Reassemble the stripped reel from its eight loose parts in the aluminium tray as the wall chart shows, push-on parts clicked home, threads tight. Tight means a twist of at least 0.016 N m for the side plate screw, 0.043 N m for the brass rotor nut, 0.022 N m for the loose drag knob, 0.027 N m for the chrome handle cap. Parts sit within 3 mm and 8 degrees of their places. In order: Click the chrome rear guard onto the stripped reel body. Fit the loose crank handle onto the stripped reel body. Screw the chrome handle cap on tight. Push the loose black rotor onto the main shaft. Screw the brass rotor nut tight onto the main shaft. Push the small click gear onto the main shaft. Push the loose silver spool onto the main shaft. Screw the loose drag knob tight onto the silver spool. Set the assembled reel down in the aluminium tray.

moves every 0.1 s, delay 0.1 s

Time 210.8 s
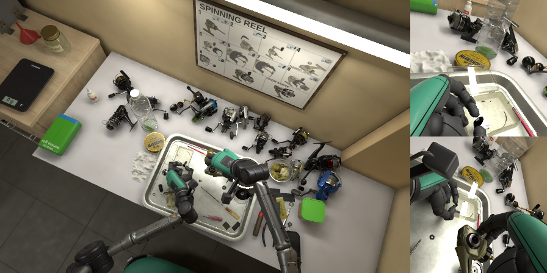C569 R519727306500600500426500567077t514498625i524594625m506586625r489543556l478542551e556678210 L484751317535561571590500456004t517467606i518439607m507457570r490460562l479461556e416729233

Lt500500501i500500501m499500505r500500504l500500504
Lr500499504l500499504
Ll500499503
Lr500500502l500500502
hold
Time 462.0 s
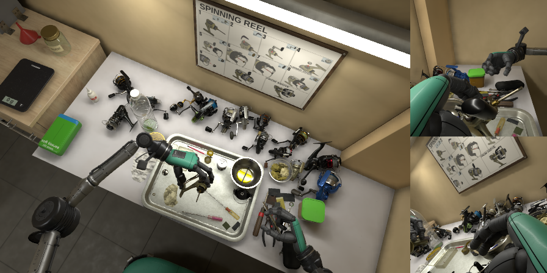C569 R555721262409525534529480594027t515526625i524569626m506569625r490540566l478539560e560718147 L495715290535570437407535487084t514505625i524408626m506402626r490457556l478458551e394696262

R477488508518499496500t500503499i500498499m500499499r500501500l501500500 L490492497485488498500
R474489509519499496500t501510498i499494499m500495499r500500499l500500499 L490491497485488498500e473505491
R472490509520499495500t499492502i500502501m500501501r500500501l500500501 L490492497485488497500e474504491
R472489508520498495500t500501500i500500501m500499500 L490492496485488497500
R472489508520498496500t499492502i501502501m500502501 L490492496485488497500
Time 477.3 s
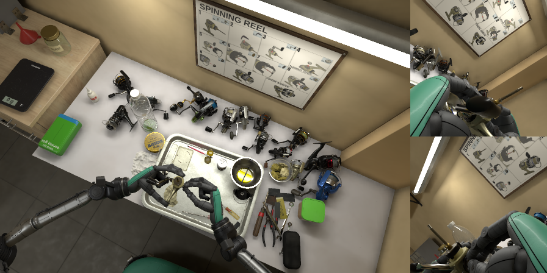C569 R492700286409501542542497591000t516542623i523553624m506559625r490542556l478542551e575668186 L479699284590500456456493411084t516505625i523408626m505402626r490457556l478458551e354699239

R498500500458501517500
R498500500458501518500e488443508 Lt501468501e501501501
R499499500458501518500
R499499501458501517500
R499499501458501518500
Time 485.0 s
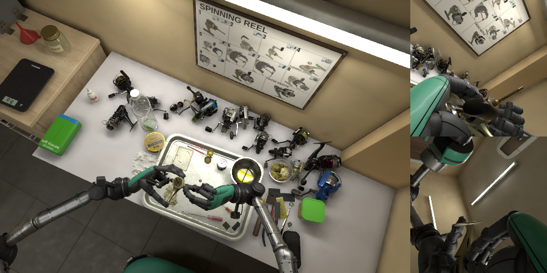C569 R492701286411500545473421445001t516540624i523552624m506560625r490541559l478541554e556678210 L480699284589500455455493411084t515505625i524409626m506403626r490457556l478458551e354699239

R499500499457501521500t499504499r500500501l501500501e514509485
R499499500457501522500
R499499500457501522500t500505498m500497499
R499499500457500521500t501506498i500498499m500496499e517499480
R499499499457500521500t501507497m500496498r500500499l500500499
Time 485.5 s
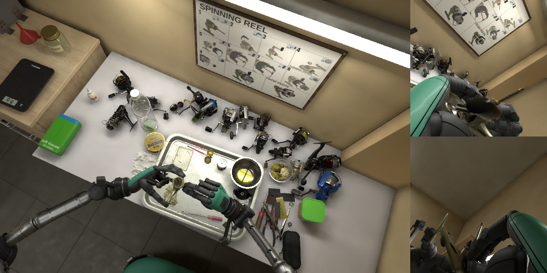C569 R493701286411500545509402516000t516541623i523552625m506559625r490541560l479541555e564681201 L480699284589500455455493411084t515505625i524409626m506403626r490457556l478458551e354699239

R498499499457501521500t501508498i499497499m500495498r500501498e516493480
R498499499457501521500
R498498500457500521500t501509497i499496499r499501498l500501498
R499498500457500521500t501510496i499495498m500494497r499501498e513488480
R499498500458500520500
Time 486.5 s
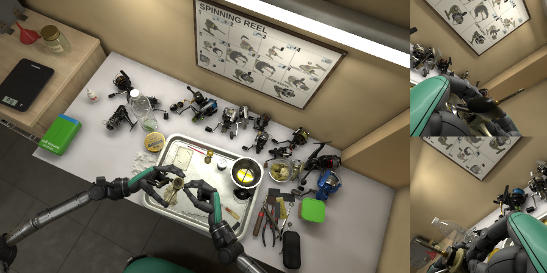C569 R492700285411498546543529585000t515543623i524552625m507560625r490543557l478542552e575665185 L480699283589500455455492411084t514506625i524409626m506403626r490457556l478458551e354699239

R498500501456500520500
R500500501456500520500r500500499l500500499
R501499501457500519500
R501499501457500519500
R501499501466500515500
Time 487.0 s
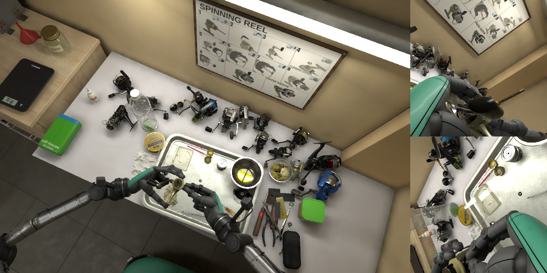C569 R491699285411498546518590539000t515544623i524553625m507561625r490543556l478542551e568640188 L480699283589500455455492411084t514506625i524410626m506403626r490457556l478458551e354699239

R501500501481499508500
R500500501
hold
hold
Rt501507497i498496498m499494497
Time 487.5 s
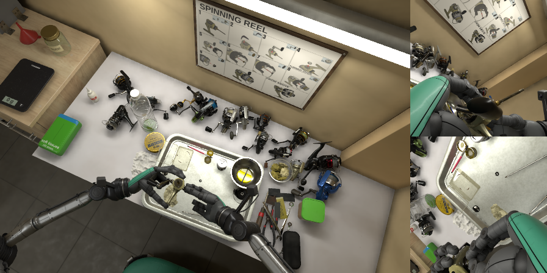C569 R492699285411499546510597523000t516543623i524553625m507561625r490543556l478542551e567639189 L480699283589500455455492411084t515506625i524410626m506403626r490457556l478458551e354699239

Rt500498500i500502500m499498499r500500503l501499503
Rt500489501i500509500m500502499r500499504l501497505
Rt499486502i500511501m500504500r500498508l500498504
Rt499486502i500511501
Rt499490501i500505500r500499505l500500502
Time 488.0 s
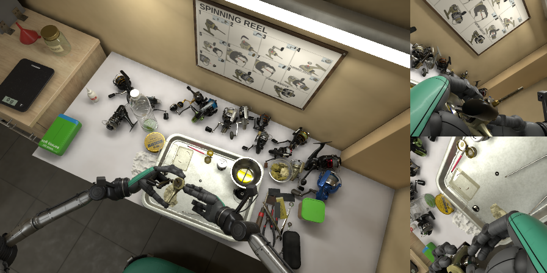C569 R491699285411499545510597523016t515532624i524563626m506564625r490541564l478539556e567639190 L480699283589500455455493411084t515506625i524409626m506403626r490457556l478458551e355699239

Rt500494501
Rt500498500i500499500 Lt503467502m499516500
Rt500502500l501500502
hold
Rt500502500
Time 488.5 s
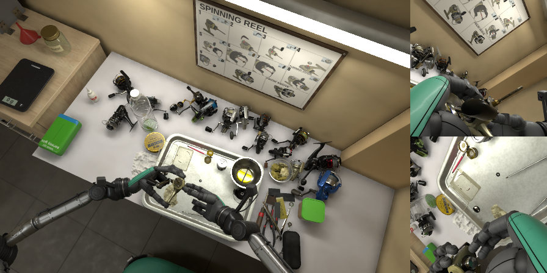C569 R492699285411499545511597523021t515528625i524564626m506564625r490540566l479539559e567639190 L480699283589500455455493411084t516506625i524409626m505403626r490457556l478458551e355699239

Rl500500501
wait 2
R505500497e504503495
R509500495503501499500e508506490
R508500495517501492500
R503499497532500484500 Lt501466502
R500499499541499479500
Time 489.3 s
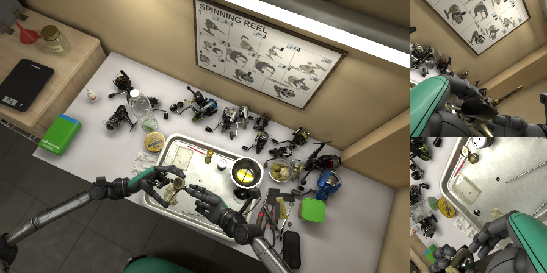C569 R494700284411499546518591537020t515529625i524564626m506564625r490540566l478539559e569641186 L480699283589500455455493411084t516506625i524409626m505403626r490457556l478458551e355699239

R499499500543500478500
R499500499543500479500e505519505
R498500498543500479500e511538503 Le500500500
R499500499544500479500e514554500
R500501500544500479500e511560499 Lt500466502
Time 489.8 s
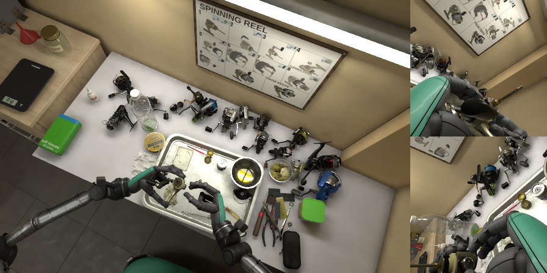C569 R494699284411499545543531585020t515529625i524564626m506564625r490540566l478539559e573654187 L480699283589500455455493411084t516506625i524409626m505403626r490457556l478458551e355699239

R501500501544500479500e506557499
R501501500544500479500
R501501499544500479500
R499501499543500480500e488518521
R500502500543500480500
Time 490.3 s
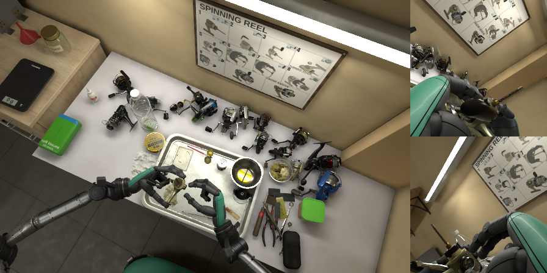C569 R495700284411500546539449577020t515529625i524564626m506564625r490540566l478539559e572673191 L480699283589500455455493411084t515506625i524409626m505403626r490457556l478458551e354699239

R500502501543500479500e484512524
R500501501544500479500
R500500501543500479500e482507524
R501501500543500479500
R501500500543499479500
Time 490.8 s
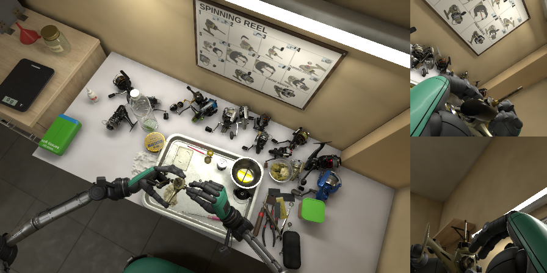C569 R495701284411500546510402518020t515529625i524564626m506564625r490540566l478539559e564678202 L480699283589500455455493411084t515506625i524409626m505403626r490457556l478458551e355699239

R500500500543499479500e483500520
R500500501543500479500
R500499501543500479500
R500499501543500478500
R500499500542500478500
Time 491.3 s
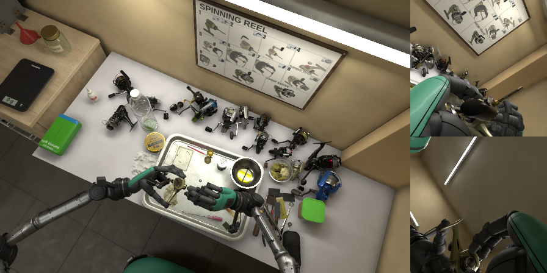C569 R495701284411499546473420447020t515529625i524564626m506564625r490540566l478539559e557676210 L480699283589500455455493411084t515506625i524409626m505403626r490457556l478458551e355699239

R501499500542500478500
R501499500543499479500
R500499501540499480500
R495499503526500487500
R491499504511500494500t500504500i500497500m500498500
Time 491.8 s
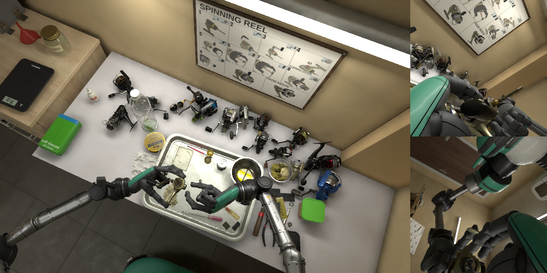C569 R495701285411499546455487412020t515529625i524564626m506564625r490540566l478539559e557668211 L480699283589500455455493411084t515506625i524409626m505403626r490457556l478458551e355699239

R492500503t500506500i500494500m500496500
Rt500506500m500495500
Rt500506500i500494500m500495500
Rt500505500i500494500m500495500
Rt500501500i500494500m501500500
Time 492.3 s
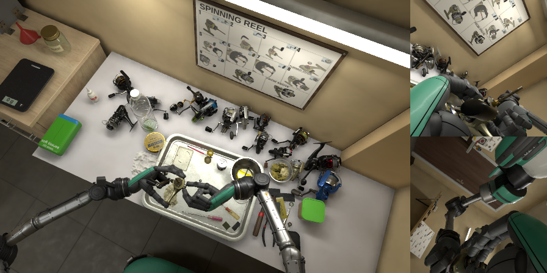C569 R493700286411499546454492411008t515535625i524557626m506560626r490540566l478539559e556668211 L480699283589500455455493411084t515506625i524409626m505403626r490457556l478458551e354699239

Rt500502499m500499499
Rt501508497i499498498m500496498r500500499
Rt501509497r500500497l501500498
Rt501508498i499499499m500495498
Rt500505499i500499500r500500497l501500497
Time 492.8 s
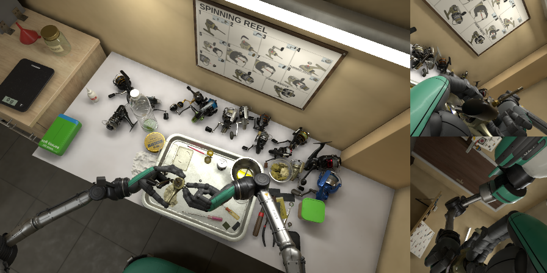C569 R493701286411499546454492411001t516540623i523552624m507559626r490540564l479539558e557668211 L480699283589500455455493411084t514506625i524409626m505403626r490457556l478458551e354699239

Rt500504499r500500497
R499500500497500501500l500500498
R499499500483500508500r500501497l500501498
R498499500468500516500e495518503
R498500500459500521500l500501499
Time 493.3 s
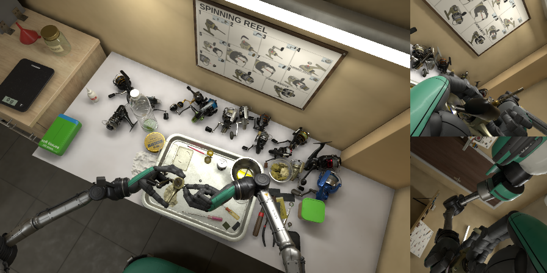C569 R493700286411500546456476414000t515541623i524552625m507558625r490541560l479540555e556671212 L480699283589500455455493411084t514506625i524409626m505403626r490457556l478458551e354699239

R498500500457500522500r500501500e500520498
R498500500456500522500
R498499500456501522500
R499499499456501522500e512511486
R499499499457501522500
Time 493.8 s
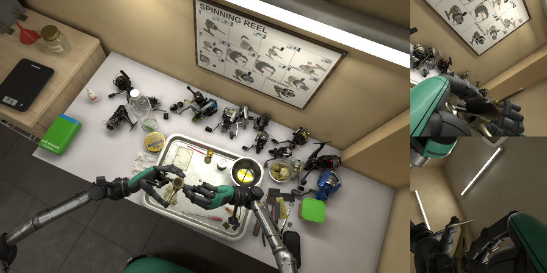C569 R493701286411500546478412458000t515541623i524552625m507558625r490542560l478540554e559680208 L480699284589500455455493411084t514506625i524409626m505403626r490457556l478458551e354699239

R498499499457500522500 Lt503466502i499517500m501516499
R498500500456500522500e516502481
R498499500456500522500
R498499500456501522500e517494479
R498498499456501522500
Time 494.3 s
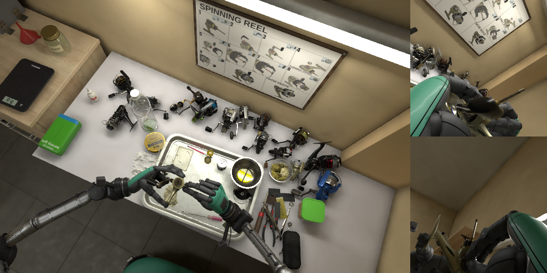C569 R493701286411500545516406530000t515541623i524552625m507558625r490542560l478540554e567680198 L480699284589500455455493411084t515506625i524409626m506403626r490457556l478458551e354699239

R498498499457500522500
R498498499457500521500e514489479
R498499500457500521500r500500501l501500501
R498498500456500521500e511484482
R498499500456500521500
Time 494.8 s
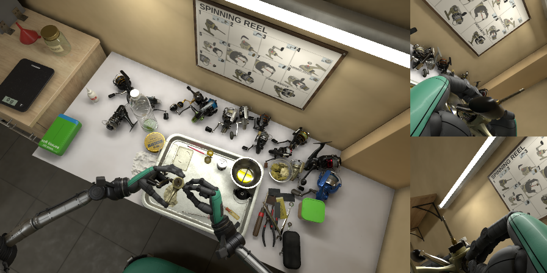C569 R493700286411499546543462582000t515542623i524552625m507558625r490542560l479540555e574675188 L480699284589500455455493411084t515506625i524409626m506403626r490457556l478458551e354699239

R498498499456500521500e506473490
R498499499456500521500
R498499499456499521500e497452502
R497499499456499521500e489438509
R498499500456500521500
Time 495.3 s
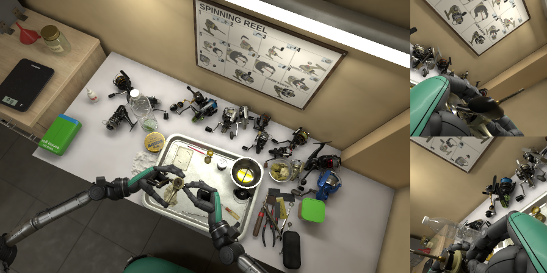C569 R492700285411498546541544580000t515542623i524553625m507558625r490542561l479540555e574656186 L480699283589500455455493411084t515506625i524409626m506403626r490457556l478458551e354699239

R500499500456500521500
R500498501456500521500
R500499500459500519500
R500499500473500512500
R500499500488500505500
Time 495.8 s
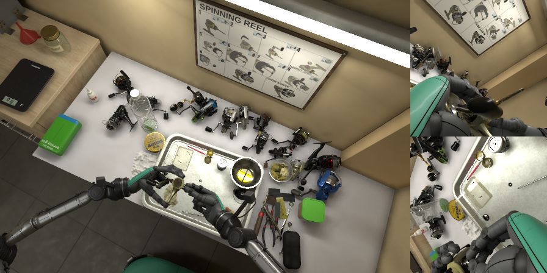C569 R492699285411498546513595528000t515542623i524553625m506555623r490542561l479540555e567639189 L480699283589500455455493411084t515506625i524409626m506403626r490457556l478458551e354699239

hold
hold
hold
R499500501t501501500i499499500m500501501
Rt500495500i500504500m500505501r500500502l500500502
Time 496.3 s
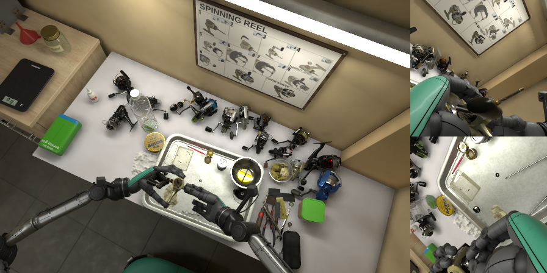C569 R492699285411499546511597523000t515542623i524553625m506555624r490542561l479540555e567639189 L480699283589500455455493411084t515506625i524409626m506403626r490457556l478458551e354699239

Rt500489501i500509500m500508501l500499504
Rt500488501i501511500m500508501
Rt500488502r500500502
Rt500491501
Rt500495501r500500502l500500501 Lt500466502m499515500
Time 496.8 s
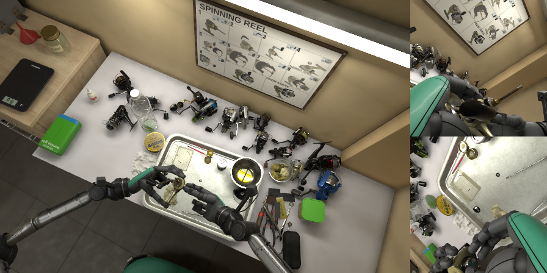C569 R492699286411499546511597523018t515530624i524564625m506564625r490541564l479539559e567639190 L480698283589500455455493411084t516506625i524409626m506403626r490457556l478458551e354699239

Ri499500500r500499501
Rr500499501
Rt500502500r500499501
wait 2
R505499497500499499500
R509499496502499496500e506501491
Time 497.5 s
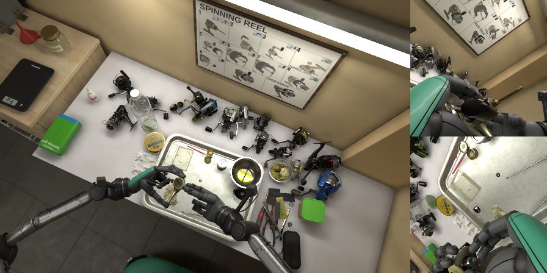C569 R492699286411499546511597523020t515529625i523564625m506564625r490540566l479539560e567639189 L480699283589500455455493411084t514505625i523409626m505403626r490457556l478458551e354699240

R508499496516499490500e508504489
R503499498532499484500e505502492
R500500499541498480500e499497499
R500499500543499479500e495496506
R498499499544498479500e501511508
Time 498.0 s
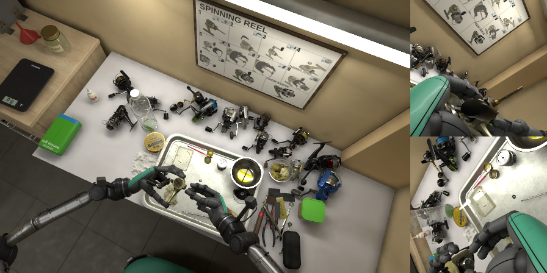C569 R494699285410501545531573561020t515529625i523564625m506564625r490540566l479539560e568639187 L480699283589500455455493411084t514505625i523409626m505403626r490457556l478458551e355699239

R499500499544499479500e509533507
R500501499544499480500e515550502 Lt503467502m500516499e500501500
R500501500544499480500e516559498
R500500500544500480500e510561499
R501500501544500480500e504555500
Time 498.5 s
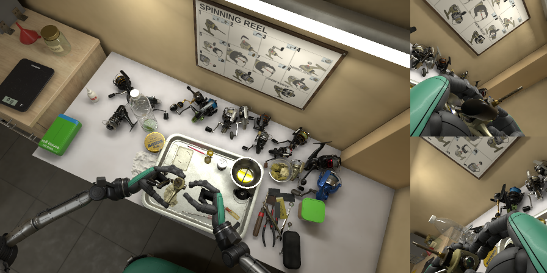C569 R494699284410502544544498590020t515529625i523564625m506564625r490540566l479539560e573662188 L480699283589500455455493411084t515506625i523409626m505403626r490457556l478458551e355699239

R501501500544500480500
R501501500544499479500
R500501500544499479500
R500502501544499480500e485513523 Lt501466501
R501502500543499480500
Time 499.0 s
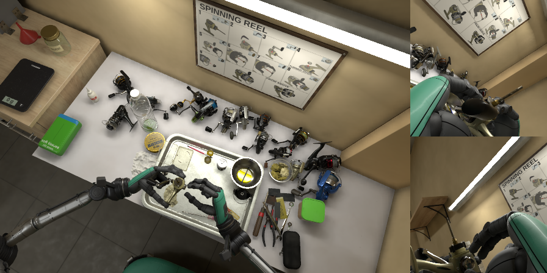C569 R495700284411502545528424559020t515529625i523564625m506564625r490540566l479539560e570675195 L480699283589500455455493411084t515506625i523409626m505403626r490457556l478458551e355699239

R500501500543499479500e483507524
R501500501543499479500
R500500501543498480500
R501500501543498480500e482500520
R500500500543499479500
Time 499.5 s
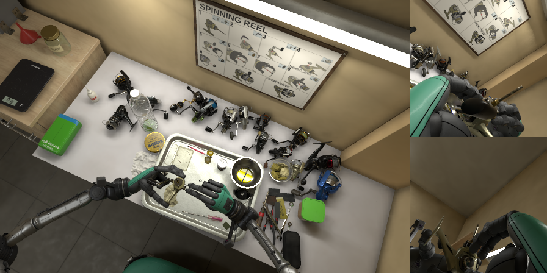C569 R495701285411502545493401489020t515529625i523564625m506564625r490540566l479539560e561678206 L480699283589500455455493411084t515505625i523409626m505403626r490457556l478458551e355699239

R500499501543499479500
R500499500543498479500
R501499501543498479500
R501499501543499479500
R500499500543499479500 Lt500466501
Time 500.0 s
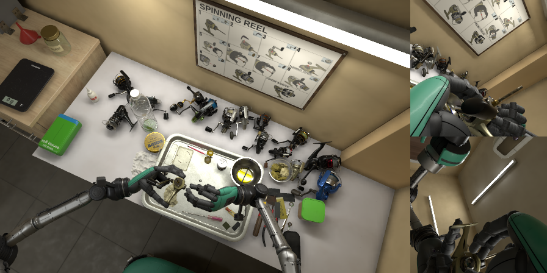C569 R495701285411502545462443427020t515529625i523564625m506564625r490540566l479539560e556673211 L480699283589500455455493411084t515505625i523409626m505403626r490457556l478458551e355699239

R500498500541499480500
R496499502526499487500
R491500504510499495500t500504499i500499500m500498500
R491501503501499499500t500506499i500496500m500495500
Rt500505500
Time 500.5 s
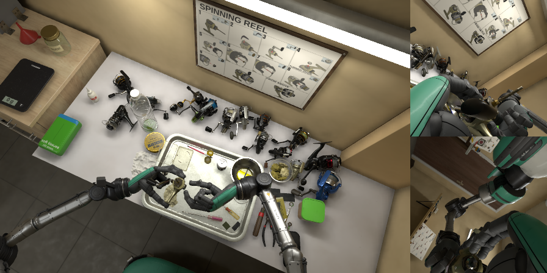C569 R493700286411501545455491411017t515531624i523563625m506563625r490540566l479539560e556668212 L480699283589500455455493411084t514505625i523409626m506403626r490457556l478458551e355699239

R500499500t500503500i500496500m500495500
Rt500503500i500496500m500501500
Rt500504500i500496500m500501500
Rt500504500i500496500
Rt500499500i500496500
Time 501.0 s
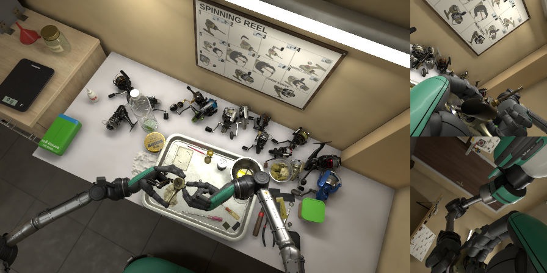C569 R493700286411502545455491411008t515536624i523557625m506561626r490540566l479539560e556668212 L480699283589500455455493411084t514505625i523409626m506403626r490457556l478458551e355699239

Ri500496500
Ri500495500
Rt500503499i500499499m500498499
Rt500508498i499498498m500496498r500500498l500500498
Ri499499499r500500497
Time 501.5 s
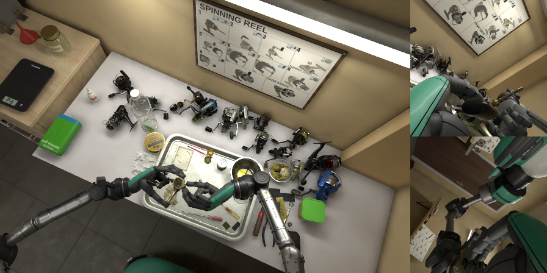C569 R492700286410502545456491411006t515536624i524553625m506560625r490540566l479539560e556668212 L480699283589500455455493411084t514505625i524409626m506403626r490457556l478458551e355699239

Rt500507498l501500497
Rt500505499i500499500m499496499r500500497
Rr500500497l501501498
R499499500498500501500t500504499l500500498
R499499500484501508500t500505498i500499499r500501498l500500498 Lt502467502
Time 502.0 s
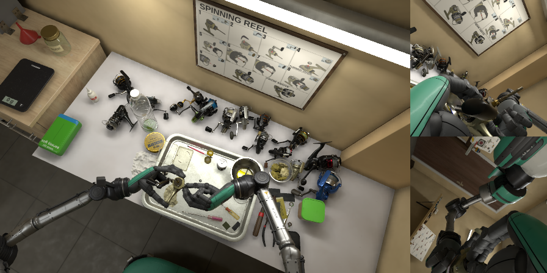C569 R493700286411502545455491411001t515540623i523552624m506560625r490540561l479540556e556668212 L480699283589500455455493411084t514505625i524409626m506403626r490457556l478458551e354699239

R499499500468501516500t501506498i500498499m500496498r500501498l500500498e495516503
R498500500458501520500t501507498m500495498l500501498
R498499500456501521500t501507497i499497499r499501498
R498500500456502522500m500494497l500501498
R498499499457502522500t500501500i499500500m500497499e510514488
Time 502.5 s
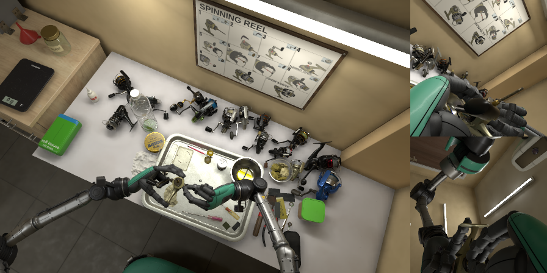C569 R493701286410503544466432435000t516542623i523552624m506560625r490541558l479541553e556677211 L480699284589500455455493411084t514505625i524409626m506403626r490457556l478458551e354699239

R499499499457501521500t500502500i500499500l501500500
R499499500457501521500t500501500r500500501l501500501
R498500500456501521500t500502499r500500502l500499502e516504482
R498499499456502521500
R498499499456502521500
